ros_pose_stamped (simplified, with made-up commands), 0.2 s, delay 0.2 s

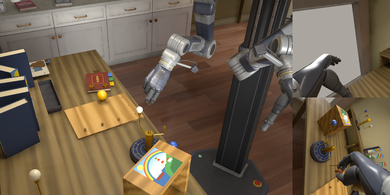R 396 -252 180, 11 -39 -91, 96 27 0, 11, tips 15 34 124, 24 60 125, 6 61 125, -10 42 56, -22 41 51. L 582 242 388, 52 -5 -85, -58 -76 -31, 96, tips 15 12 123, 21 -106 124, 4 -106 125, -13 -107 122, -28 -104 102. Base. Camera 1170 270 847, -67 -47 -58, -58 82 1
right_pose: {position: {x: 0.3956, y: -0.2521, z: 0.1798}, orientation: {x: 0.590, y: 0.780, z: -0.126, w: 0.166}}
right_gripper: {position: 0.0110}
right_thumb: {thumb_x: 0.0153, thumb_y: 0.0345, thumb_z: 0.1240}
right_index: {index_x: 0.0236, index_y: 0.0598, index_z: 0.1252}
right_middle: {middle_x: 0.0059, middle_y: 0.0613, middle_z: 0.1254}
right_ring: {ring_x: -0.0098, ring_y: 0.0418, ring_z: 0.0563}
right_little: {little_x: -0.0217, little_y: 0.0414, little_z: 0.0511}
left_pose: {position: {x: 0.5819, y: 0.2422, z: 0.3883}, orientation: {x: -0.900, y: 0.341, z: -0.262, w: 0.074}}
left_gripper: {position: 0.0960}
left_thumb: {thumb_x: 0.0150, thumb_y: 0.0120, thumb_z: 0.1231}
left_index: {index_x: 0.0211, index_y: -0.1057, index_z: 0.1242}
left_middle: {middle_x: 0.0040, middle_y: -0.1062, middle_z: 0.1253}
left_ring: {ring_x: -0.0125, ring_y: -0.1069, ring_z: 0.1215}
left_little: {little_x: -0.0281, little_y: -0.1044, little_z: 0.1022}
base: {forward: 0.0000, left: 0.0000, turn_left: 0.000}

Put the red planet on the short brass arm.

right_pose: {position: {x: 0.4432, y: -0.1636, z: 0.1907}, orientation: {x: 0.527, y: 0.824, z: -0.110, w: 0.176}}
right_gripper: {position: 0.0000}
right_thumb: {thumb_x: 0.0154, thumb_y: 0.0496, thumb_z: 0.1190}
right_index: {index_x: 0.0224, index_y: 0.0525, index_z: 0.1230}
right_middle: {middle_x: 0.0057, middle_y: 0.0530, middle_z: 0.1221}
right_ring: {ring_x: -0.0104, ring_y: 0.0430, ring_z: 0.0558}
right_little: {little_x: -0.0212, little_y: 0.0411, little_z: 0.0514}
base: {forward: -0.0001, left: 0.0001, turn_left: 0.000}
